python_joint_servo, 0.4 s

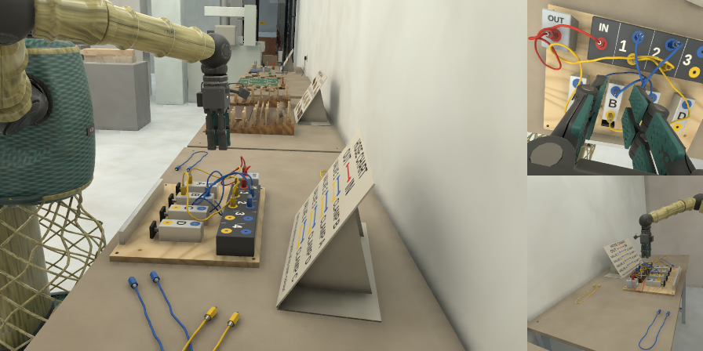R joints 138 53 49 117 -68 -77 60, 644 -266 208, 5 0 -100, -13 -99 0, 30. Torso joints 582. Base. Camera 748 -1374 501, 1 94 -33, 100 -1 3
arm.servo_j([2.414, 0.917, 0.860, 2.042, -1.180, -1.349, 1.041])
arm.gripper.move(0.030)
torso.move(0.582)
base.move(0.000, 0.000, 0.000)

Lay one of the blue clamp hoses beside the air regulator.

arm.servo_j([2.372, 0.853, 0.822, 2.044, -1.160, -1.284, 1.399])
